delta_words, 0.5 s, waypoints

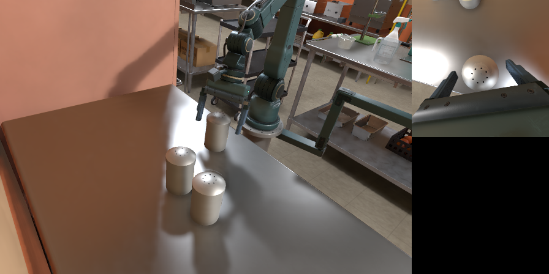R 78 418 659, -14 95 -29, -90 0 43, 110. Camera 496, 6 58 81, 99 -10 0

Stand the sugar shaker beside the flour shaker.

R left 2 down 14 near 5 tipaway 0 close 40
